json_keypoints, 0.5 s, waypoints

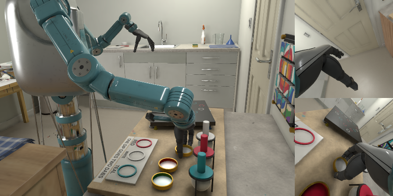R 440 -488 35, 0 0 -100, 58 82 0, 51, tips 15 11 125, 21 77 125, 4 76 125. L 454 337 269, 0 0 -100, -100 0 0, 96, tips 15 12 123, 21 -106 124, 4 -106 125. Base. Camera 223 -1107 432, 16 94 -32, 98 -18 -4
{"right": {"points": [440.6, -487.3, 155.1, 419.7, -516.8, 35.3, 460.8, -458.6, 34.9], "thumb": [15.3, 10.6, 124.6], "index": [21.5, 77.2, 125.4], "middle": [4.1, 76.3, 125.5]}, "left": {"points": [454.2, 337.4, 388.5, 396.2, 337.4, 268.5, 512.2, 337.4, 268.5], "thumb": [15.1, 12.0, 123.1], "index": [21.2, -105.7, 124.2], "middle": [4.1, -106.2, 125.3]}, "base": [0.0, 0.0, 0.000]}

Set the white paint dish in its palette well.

{"right": {"points": [427.1, -486.1, 181.3, 409.0, -508.4, 61.5, 444.4, -464.7, 61.2], "thumb": [16.1, 24.7, 123.5], "index": [21.1, 68.2, 124.3], "middle": [4.2, 70.4, 124.3]}, "base": [0.1, -0.2, 0.000]}
